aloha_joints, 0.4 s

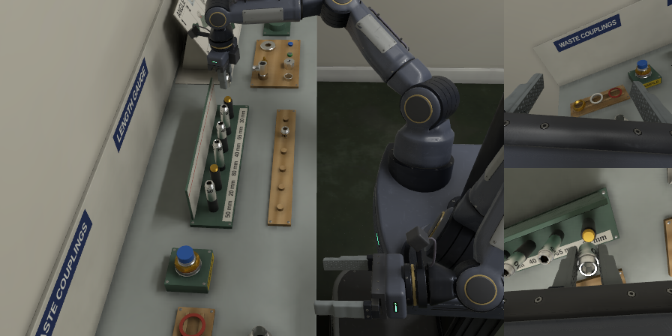R joints 38 54 56 55 -62 90 -159, 588 -396 150, 0 0 -100, -27 -96 0, 24. L joints 59 -31 -5 144 85 60 24, 322 342 322, 98 -7 -21, -15 -89 -43, 110. Torso joints 494. Base. Camera 374 743 1047, 9 -66 -74, -100 -8 -5
[1.035, -0.547, -0.091, 2.512, 1.491, 1.043, 0.427, 1.00, 0.660, 0.940, 0.980, 0.967, -1.081, 1.565, -2.768, 0.22, 0.494, 0.000, 0.000, 0.000]

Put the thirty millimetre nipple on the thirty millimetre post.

[1.035, -0.547, -0.091, 2.512, 1.492, 1.043, 0.427, 1.00, 0.685, 0.979, 0.953, 1.012, -1.095, 1.491, -2.751, 0.12, 0.494, 0.000, 0.000, 0.000]
